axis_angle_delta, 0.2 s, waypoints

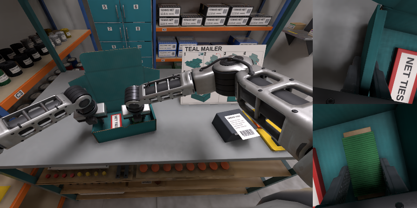R 514 -31 22, 34 -1 -94, -2 -100 0, 49. L 531 142 30, 28 0 -96, -1 -100 0, 14. Base. Head -15 45. Camera 119 -21 499, 68 -18 -71, -26 -97 0

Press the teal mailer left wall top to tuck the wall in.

right position: 0.0 0.0 -0.1; rotation: 0.60 -0.79 -0.11 0.1; gripper: 3.9
left position: -0.1 0.1 -0.1; rotation: 0.82 0.50 -0.29 0.1; gripper: 0.0
base: 0.0 0.0 0.0
